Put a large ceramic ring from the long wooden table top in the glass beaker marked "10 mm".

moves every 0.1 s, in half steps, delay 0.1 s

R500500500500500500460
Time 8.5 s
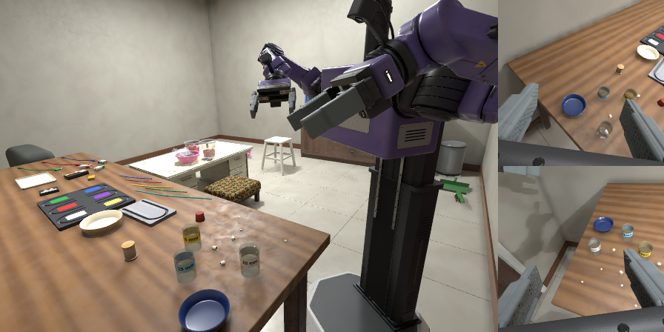C518 R515519424482550415403504523094e528473552 L517515343413550494498508600094e641517327

R497508497502504499460
R492522492505510497460
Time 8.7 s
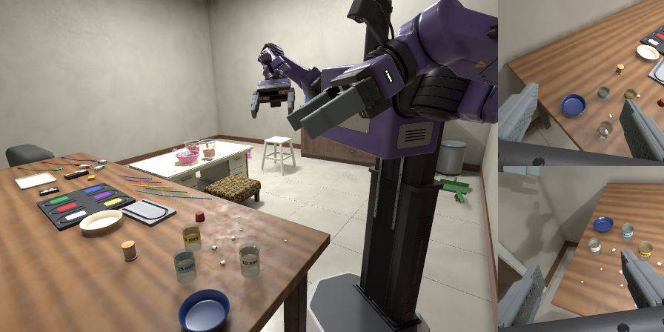C518 R515519424482550415403504523073e528473552 L517515343413550494498508600094e641517327

R481544483508520494473
R471562473511530490500
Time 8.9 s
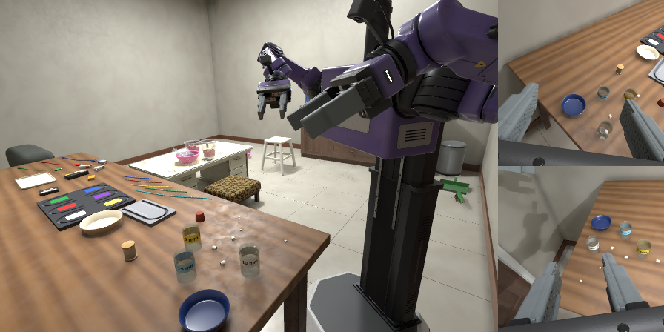C518 R514521423480551417404504526034e528473551 L517515343413550494498508600094e641517327

R465574465513536489500
R462576460515540489500
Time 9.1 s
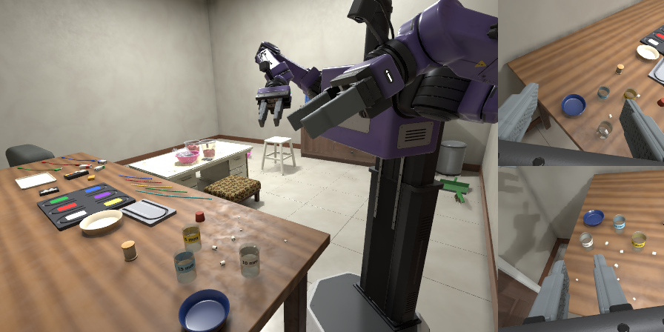C518 R511529420473556422407507537031e521473543 L517515343413550494498508600094e641517327

R462578460515540489500
R463576458515542489500
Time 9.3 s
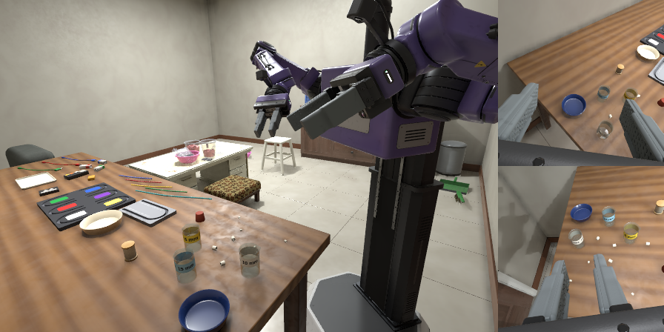C518 R508535416466560428413508548031e517473534 L517515343413550494498508600094e641517327

R463576458515540489500
R463576458515540489500
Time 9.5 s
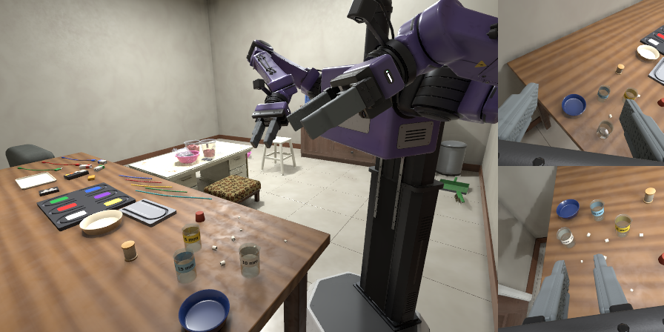C518 R505540414461564433418508556031e515473529 L517515343413550494498508600094e641517327

R463574458515540487500
R463574458515542487500
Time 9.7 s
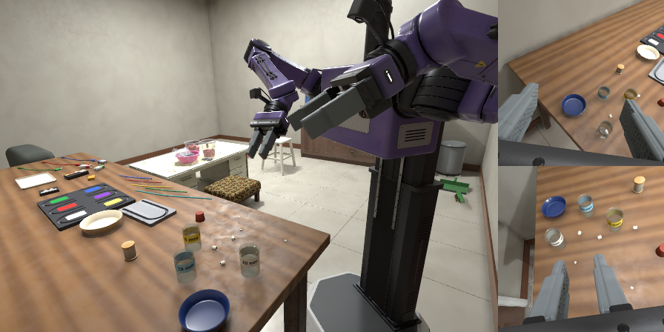C518 R502547410456568441425508565031e512473520 L517515343413550494498508600094e641517327

R461572458515542487500
R460574460515540487500
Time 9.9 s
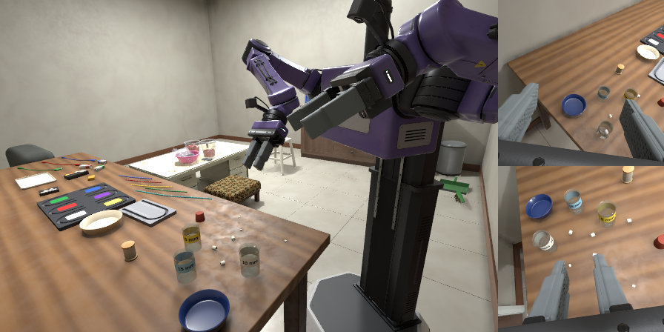C518 R499553406452572450434508574031e511475510 L517515343413550494498508600094e641517327

R460574462517540490500
R461574464517540490500
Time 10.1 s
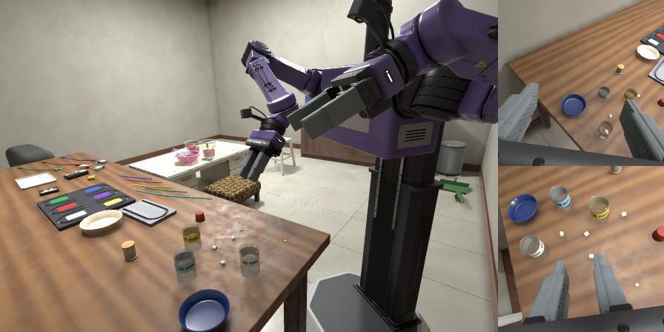C518 R495559403450576459443507582031e510477501 L517515342413550494498508600094e641517327

R465572467515538489500
R467570474513536489500
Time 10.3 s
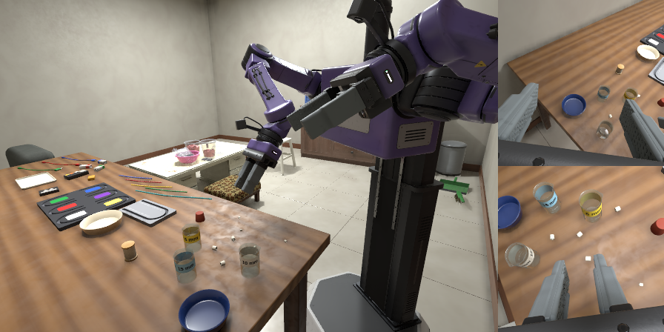C518 R491567399448580471456504590031e510483488 L517515342413550494498508600094e641517327

R473560483511530490500
R480546491510522494500
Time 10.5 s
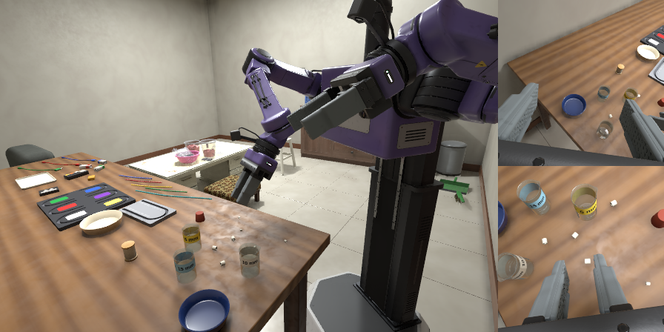C518 R489572397448582477463502593031e510485485 L517515342413550494498508600094e641517327

R488526497505514495500
R496512499
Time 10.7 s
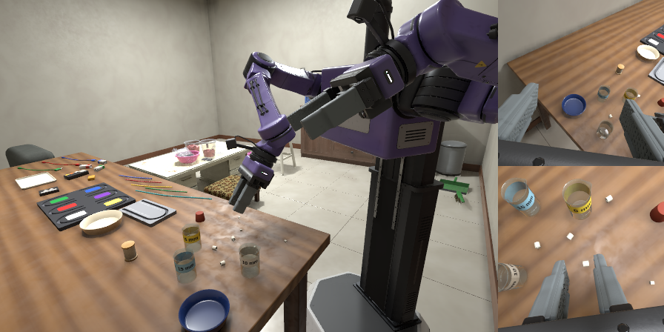C518 R488576396448584483469500595031e511489480 L517515342413550494498508600094e641517327

hold
hold
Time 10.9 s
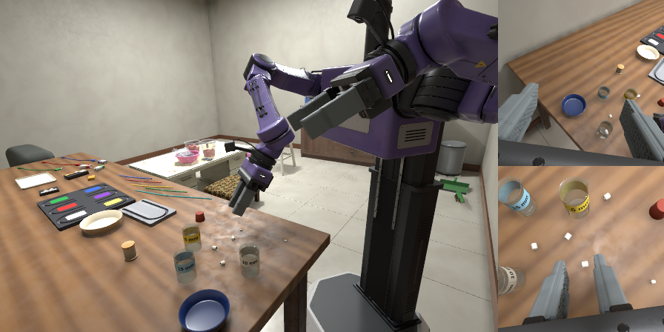C518 R487576396449584484471500596031e511490479 L517515343413550494498508600094e641517327

hold
R490524500
R482550498
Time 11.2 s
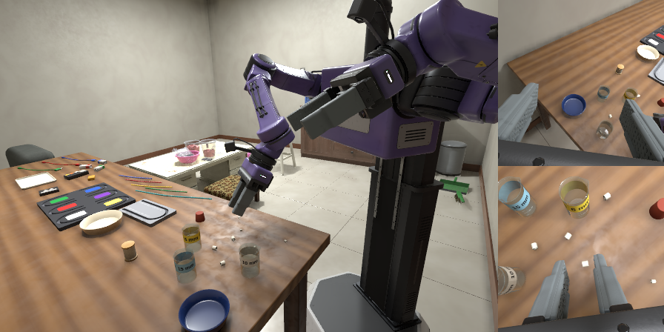C518 R487576396449584484471500596031e511490479 L517515343413550494498508600094e641517327

R476582496
R477594494e500560475
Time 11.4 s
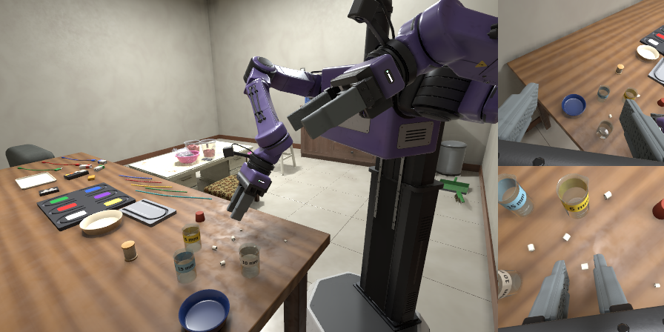C518 R486581396449584484471500596031e511493478 L517515343413550494498508600094e641517327

R483584494500498502500
R489562495
